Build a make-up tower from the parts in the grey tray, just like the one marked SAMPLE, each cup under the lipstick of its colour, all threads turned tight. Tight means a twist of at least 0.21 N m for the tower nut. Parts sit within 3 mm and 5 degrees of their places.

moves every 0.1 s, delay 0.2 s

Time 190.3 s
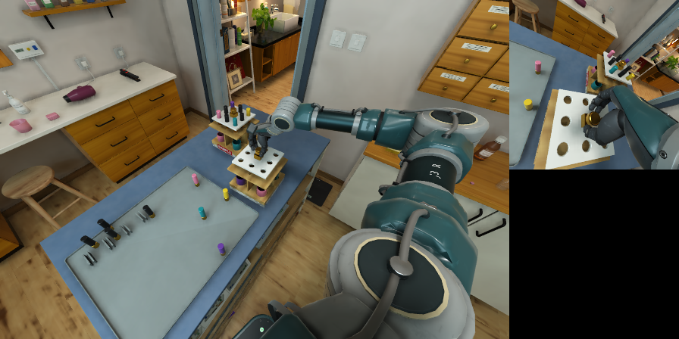C549 R507621382497600494437503577032t516524624i524570625m506572625r490543556l478541552e595556311 E461548

R500499498501462504500t499498500r500498506l501499504
R500499497502460503500i500501500r500499505l501499504
R498500495502457503500l500500502
R496499492502452503500l500500502
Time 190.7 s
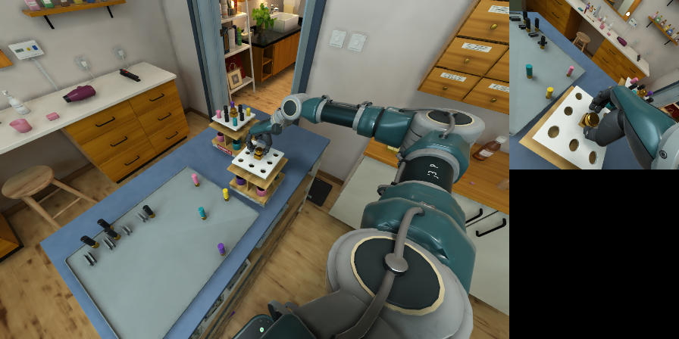C549 R507621383497600495406499534035t515522624i524571625m506572625r490540563l479539558e593557313 E461548

R493498488502446504500r500500501l500500501
R490497484502442505500r500500501
R486497481502439504500
R483497477502436504500e400511537
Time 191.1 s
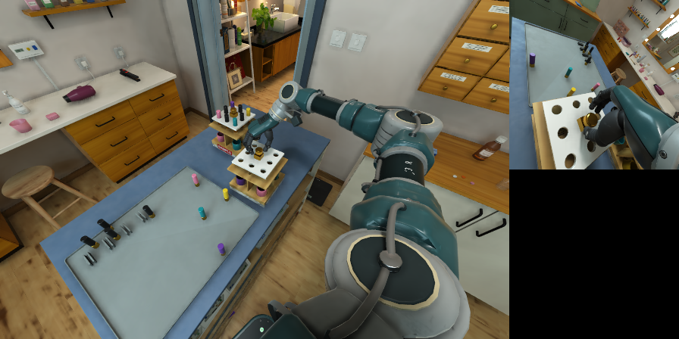C549 R507621383496600496406495466036t515522624i524572625m506572625r490540566l478539560e580563322 E461548

R480496473502436504500t500502500i500499500m500498500e398504531
R480494472502447504500t500504500i500497500m500496500
R481496470501461503500
R484497470501481501500t500503500i500497500m500496500
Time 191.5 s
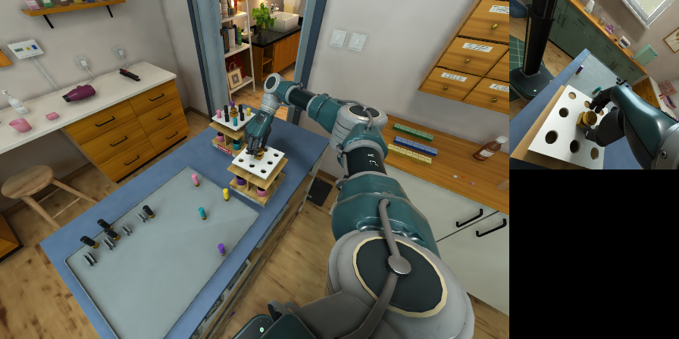C549 R507622383494600495449493414033t515523624i524571625m506570625r490540566l479539560e561564330 E461548

R483497471501499500500t500498500i500497500m500496500
R486498474500520499500i500497500
R488499477499536498500i500497500
R489500481499544498500t500505500i499500500l500500499e510504496
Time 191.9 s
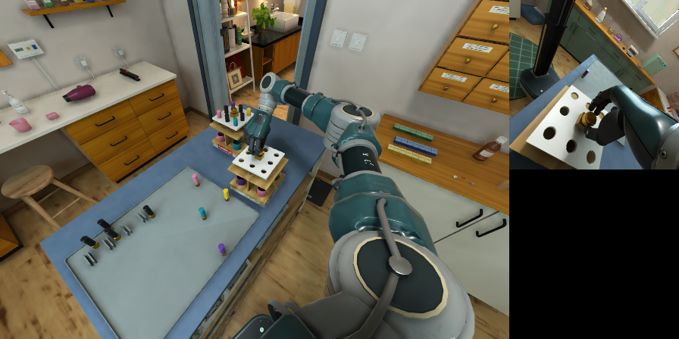C549 R509622382496600495431494427029t515522624i524567625m506566625r490540566l479539560e566564328 E461548

R490501485499548498500t501513498i499497499m500495498r500500497l500500498e513500494
R493500490499550497500t502519496i499494499m500492497l501500497e512499493
R496500493499551497500t502517495i500494498m500492496r500500497e508500495
R498500496499548498500t502517495i500494498m499489496r500500497l501501497e501498500
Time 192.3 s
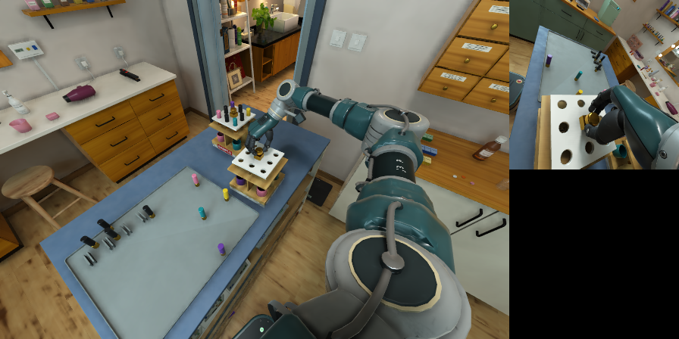C549 R508622382497600495401496483022t515528624i523564624m506566625r490540564l478539558e584561319 E461548

R500501498499545498500t502517495r500500497
R500500498499542498500i499496499r500500497l500500498
R501500498500539498500r500500497l500500498
R501501498500538497500l500500498
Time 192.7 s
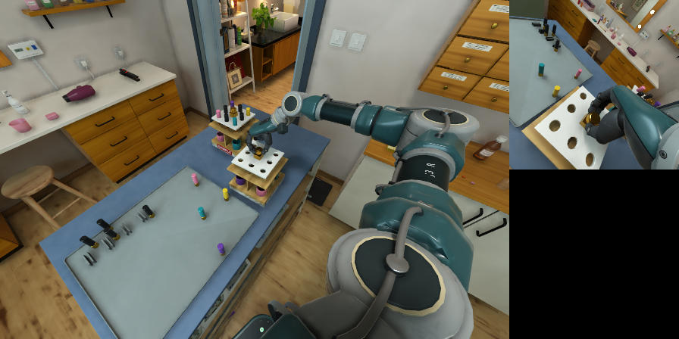C549 R507621382497600494411500546020t515529624i523562624m506566625r490540560l479540555e594556312 E461548

R502501498499538497500
R502501498499539497500m500488496r500501498l500501498
R502501498499540497500
R502500498499544497500
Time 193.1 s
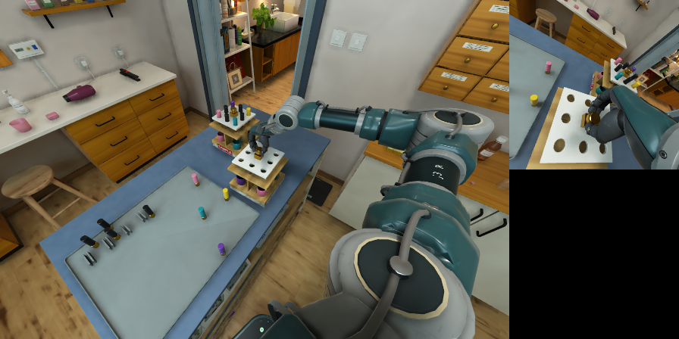C549 R507621382496600494447503585020t515530624i523563624m506566625r490540558l479540553e596556311 E461548

R502500498498550496500i500494499r499501499l500501499
R503500497498553496500
R503500497498553496500t499514495r499502499e438513538
R502500496499543496500t499513496i499494498m500490497
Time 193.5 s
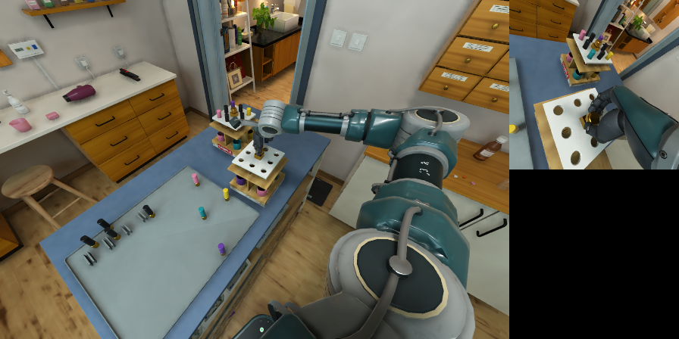C549 R508621382495600494512507599020t517530624i524563625m506566625r490541556l478542551e588558317 E461548

R502499495499529497500t498510497i499496499m500492498
R502499494499509499500t499505499i499499500m500497499r500499500
R502500494500491500500t500501500i500501500m500501500
R502501495501472501500t500499500i500501500m500501500
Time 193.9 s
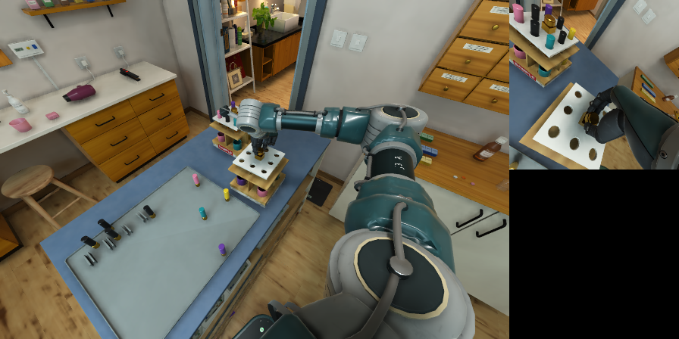C549 R508622382495600494552508585021t517529624i524563625m507566625r490542556l478542551e580560322 E461548

R501501495501457502500i500501500m500502500
R500501496501448503500t499498500i500501500m500503500
R500502497501447503500t499496500i500502500m500505500r500500501l500500501
R499501497502451503500t499495500i499502499m499505499r500500503
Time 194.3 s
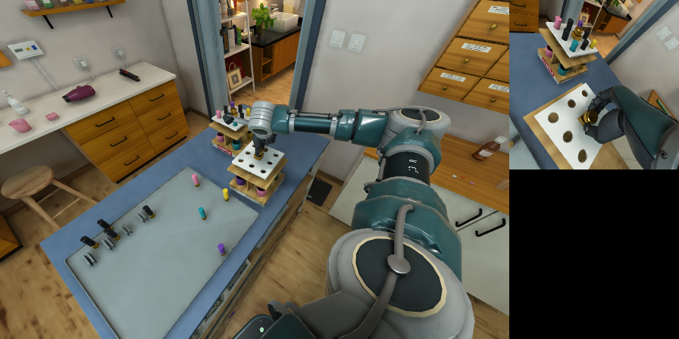C549 R508622382496600493502507600026t518528624i525569626m507569626r490541556l478542551e589558316 E461548

R499501498502456504500t498495500i499502499m499504499r500499504l501498505
R500500498502459504500r500499507l501499503
R502500499502461503500m500499500l501498505e479505518
R502500499502463503500i500500501r500500504l500499504
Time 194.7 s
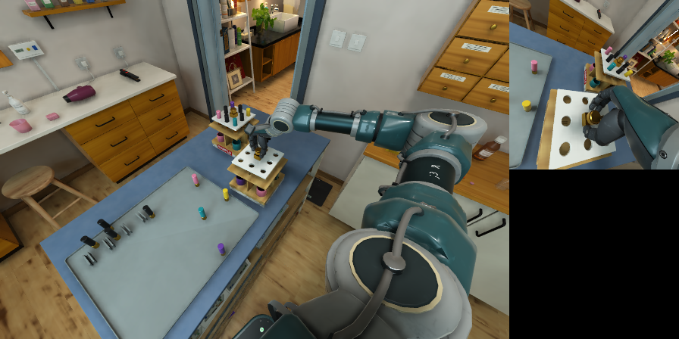C549 R507622382497600493441504581036t516522624i524572625m506574625r490540561l478540555e595556311 E461548

R501498500502463504500r500500502l500499504
R500499497502461503500r500500502l500500502
R498499496502459503500
R497499493502454504500
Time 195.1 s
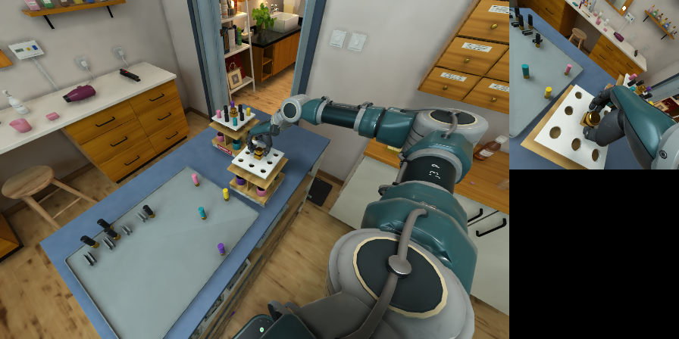C549 R508622382497600495405499532036t516522624i524572626m506573625r490540565l478539559e593557313 E461548

R495499490502448504500
R491498487502443504500
R487497483502440504500
R484496478502438505500
